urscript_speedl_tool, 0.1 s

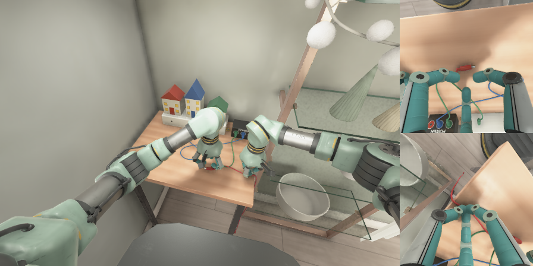R 196 596 395, 1 100 0, -100 1 7, 0, tips 0 -7 146, 5 2 147, -5 2 147. L 40 566 424, 4 100 7, -98 5 -17, 28, tips 0 22 132, 19 -11 132, -19 -11 133. Base. Head 12 43. Camera 612, 0 69 73, 100 0 0

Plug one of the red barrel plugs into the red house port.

speedl(in_tool([0.000, 0.000, 0.000, 0.00, 0.00, 0.00]), a=5) # right
rq_move(234) # right
set_thumb([0.000, 0.000, 0.000]) # right
set_index([0.000, 0.000, 0.000]) # right
set_middle([0.000, 0.000, 0.000]) # right
speedl(in_tool([0.025, 0.012, 0.033, -0.19, 0.07, -0.61]), a=5) # left
rq_move(205) # left
set_thumb([0.000, 0.000, 0.000]) # left
set_index([0.000, 0.000, 0.000]) # left
set_middle([0.000, 0.000, 0.000]) # left
set_base([0.000, 0.000, 0.00])
set_head([0.00, 0.00])
